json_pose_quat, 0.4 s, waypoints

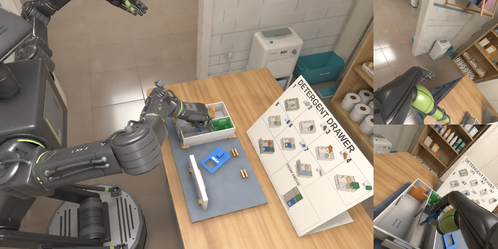R 554 -27 94, 20 -2 -98, 98 1 20, 9, tips 15 34 124, 24 57 125, 6 60 125, -10 43 56, -22 42 51. L 430 431 308, 61 -59 -52, -43 -80 40, 96, tips 15 12 123, 21 -106 124, 4 -106 125, -13 -107 122, -28 -104 102. Base. Camera 348 -645 892, 16 61 -78, 97 -25 0
{"right": {"position": [0.554, -0.027, 0.094], "rotation": [0.077, 0.701, 0.706, 0.062], "gripper": 0.009, "thumb": [0.015, 0.034, 0.124], "index": [0.024, 0.057, 0.125], "middle": [0.006, 0.060, 0.125], "ring": [-0.010, 0.043, 0.056], "little": [-0.022, 0.042, 0.051]}, "left": {"position": [0.430, 0.431, 0.308], "rotation": [0.289, 0.863, -0.119, 0.396], "gripper": 0.096, "thumb": [0.015, 0.012, 0.123], "index": [0.021, -0.106, 0.124], "middle": [0.004, -0.106, 0.125], "ring": [-0.013, -0.107, 0.122], "little": [-0.028, -0.104, 0.102]}, "base": [0.000, 0.000, 0.000]}

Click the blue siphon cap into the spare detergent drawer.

{"right": {"position": [0.553, -0.026, 0.084], "rotation": [0.076, 0.701, 0.706, 0.062], "gripper": 0.000, "thumb": [0.016, 0.050, 0.119], "index": [0.022, 0.048, 0.122], "middle": [0.006, 0.052, 0.122], "ring": [-0.010, 0.042, 0.056], "little": [-0.021, 0.041, 0.052]}, "left": {"rotation": [0.288, 0.863, -0.120, 0.397]}}
